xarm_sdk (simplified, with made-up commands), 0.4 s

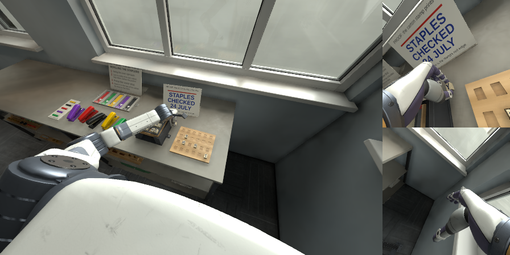R 346 -471 304, 0 0 -100, 100 0 0, 96, tips 15 -12 123, 21 106 124, 4 106 125, -13 107 122, -28 104 102. L 572 329 22, 0 0 -100, -97 -26 0, 9, tips 15 -29 125, 15 -62 127, 6 -44 74, -10 -40 66, -22 -39 60. Base. Head 22 53. Camera 119 28 675, 56 23 -80, 38 -93 0
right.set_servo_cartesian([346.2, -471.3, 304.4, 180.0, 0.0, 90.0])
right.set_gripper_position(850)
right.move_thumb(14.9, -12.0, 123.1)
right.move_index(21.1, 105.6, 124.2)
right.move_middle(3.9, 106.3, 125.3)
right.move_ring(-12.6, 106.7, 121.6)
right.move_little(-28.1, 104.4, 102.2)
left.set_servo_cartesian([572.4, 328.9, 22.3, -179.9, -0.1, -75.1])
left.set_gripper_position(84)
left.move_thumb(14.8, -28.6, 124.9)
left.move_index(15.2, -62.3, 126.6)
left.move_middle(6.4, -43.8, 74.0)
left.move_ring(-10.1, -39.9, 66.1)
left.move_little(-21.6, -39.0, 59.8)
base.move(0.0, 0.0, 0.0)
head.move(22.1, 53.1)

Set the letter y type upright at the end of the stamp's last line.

left.set_servo_cartesian([570.9, 330.3, 47.0, -180.0, -0.1, -75.4])
left.set_gripper_position(0)
left.move_thumb(15.4, -38.1, 122.7)
left.move_index(16.5, -52.7, 124.1)
left.move_middle(6.4, -44.0, 69.5)
left.move_ring(-10.1, -39.9, 61.5)
left.move_little(-20.6, -39.0, 55.5)
base.move(0.0, -0.1, 0.0)
